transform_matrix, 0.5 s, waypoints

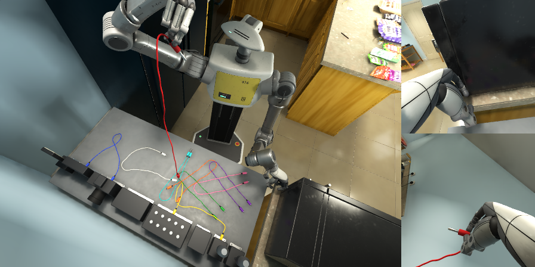R 456 -208 918, 68 -16 -72, 66 55 50, 0, tips 18 40 122, 19 63 124, 7 50 65, -11 47 58. L 518 323 166, 37 1 -93, 1 -100 -1, 11, tips 17 -32 122, 17 -72 125, 7 -47 80, -11 -43 71. Base. Camera 844 -66 1229, -47 -7 -88, -21 98 4
right matrix: -0.317 0.664 0.677 0.456 0.818 0.553 -0.160 -0.208 -0.481 0.503 -0.718 0.918; gripper: 0.000; thumb: 0.018 0.040 0.122; index: 0.019 0.063 0.124; middle: 0.007 0.050 0.065; ring: -0.011 0.047 0.058
left matrix: 0.928 0.009 0.373 0.518 0.006 -1.000 0.010 0.323 0.374 -0.007 -0.928 0.166; gripper: 0.011; thumb: 0.017 -0.032 0.122; index: 0.017 -0.072 0.125; middle: 0.007 -0.047 0.080; ring: -0.011 -0.043 0.071
base: 0.000 0.000 0.000

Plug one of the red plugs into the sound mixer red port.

right matrix: -0.317 0.664 0.677 0.456 0.817 0.554 -0.161 -0.202 -0.482 0.502 -0.718 0.919; thumb: 0.019 0.059 0.113; index: 0.023 0.045 0.114; middle: 0.007 0.049 0.067; ring: -0.011 0.047 0.059
left matrix: 0.928 0.005 0.372 0.519 0.005 -1.000 0.001 0.326 0.372 0.000 -0.928 0.165; gripper: 0.010; thumb: 0.017 -0.033 0.122; index: 0.017 -0.070 0.124
base: 0.014 0.064 -0.208
